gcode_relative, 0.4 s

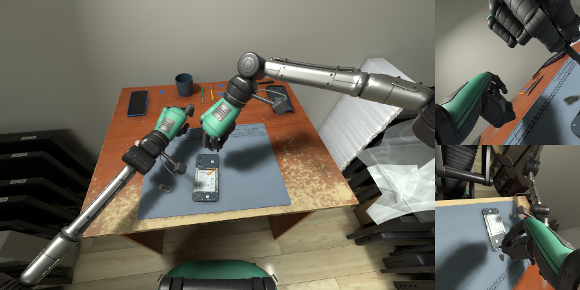R 460 -4 846, 11 2 -99, -64 76 -6, 0, tips 13 38 125, 21 48 122, 4 54 123, -9 33 67, -19 34 62. L 582 95 824, 73 -26 -63, -52 38 -76, 10, tips 17 -29 107, 18 -65 108, 6 -43 74, -10 -40 66, -21 -40 60. Base. Head 0 44. Camera 148 0 1258, 60 0 -80, 0 -100 0

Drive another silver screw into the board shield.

T1 G91 G1 X-0.4 Y2.3 Z0.0 A-0.1 B0.0 C-14.6 S0.4
T2 G91 G1 X0.0 Y0.0 Z0.0 A0.0 B0.0 C0.0 S10.3
